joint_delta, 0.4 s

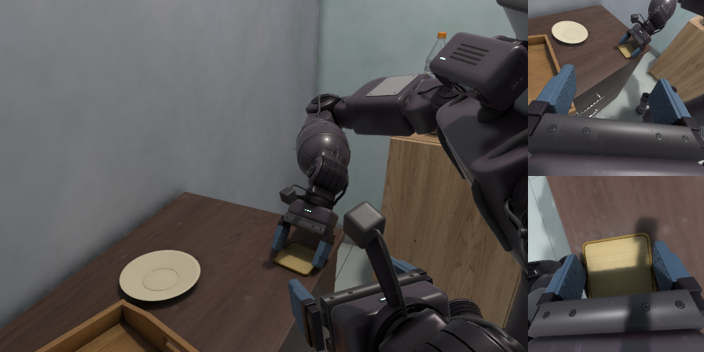R joints 89 60 -72 136 -139 56 42, 549 -10 22, 30 58 -76, 89 -46 0, 87. L joints 24 49 58 131 -57 86 -23, 478 374 262, 39 -87 -29, -90 -43 7, 94. Torso joints 97. Camera 509 739 564, 13 -89 -44, -99 -14 0

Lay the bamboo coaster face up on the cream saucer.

R504498509504502516516487
